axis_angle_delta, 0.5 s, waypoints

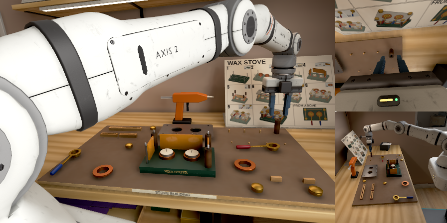R 744 -342 94, 0 0 -100, 14 -99 0, 34. Base. Camera -13 -204 329, 90 33 -30, 32 -94 -6

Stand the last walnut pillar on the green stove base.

position: 0.1 -0.1 -3.1; rotation: 0.61 -0.79 0.00 0.7
base: 0.0 0.0 0.0
